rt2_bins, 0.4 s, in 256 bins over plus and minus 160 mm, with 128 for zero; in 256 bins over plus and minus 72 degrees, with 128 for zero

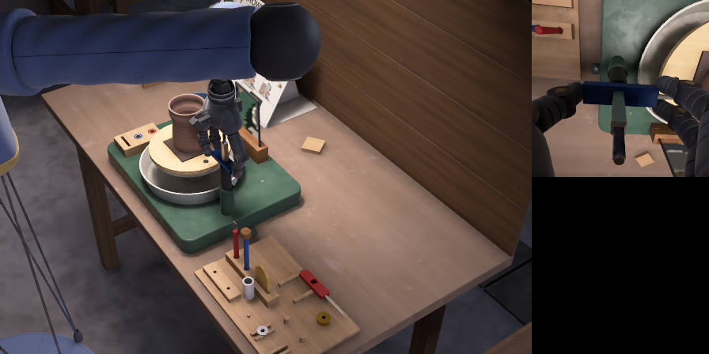R 602 -218 979, 1 3 -100, -5 100 3, 79, tips 0 -52 176, 15 50 178, -15 50 178. Base. Camera -58 -1430 2106, 41 64 -65, 84 -54 0

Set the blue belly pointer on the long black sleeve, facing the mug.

0 128 128 124 128 128 128 147 128 121 129 128 135 129 128 134 129 128 128 128
